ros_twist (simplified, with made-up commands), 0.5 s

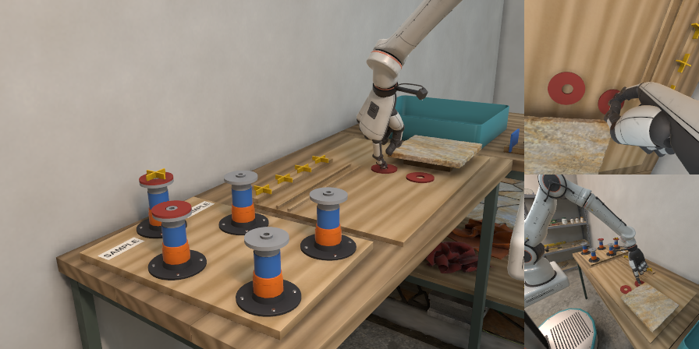R 536 -420 921, -22 -81 -55, 54 37 -76, 0, tips 46 111 134, 41 154 173, 8 57 91, -14 54 84, -31 53 78. Base. Camera 151 1050 1355, 47 -81 -34, -87 -49 -4

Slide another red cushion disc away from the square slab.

twist: {linear: {x: 0.004, y: 0.031, z: 0.016}, angular: {x: 0.01, y: 0.00, z: 0.00}}
gripper: {position: 0.000}
thumb: {thumb_x: 0.000, thumb_y: 0.000, thumb_z: 0.000}
index: {index_x: 0.000, index_y: 0.000, index_z: 0.000}
middle: {middle_x: 0.000, middle_y: 0.000, middle_z: 0.000}
ring: {ring_x: 0.000, ring_y: 0.000, ring_z: 0.000}
little: {little_x: 0.000, little_y: 0.000, little_z: 0.000}
cmd_vel: {linear: {x: 0.000, y: 0.000}, angular: {z: 0.000}}
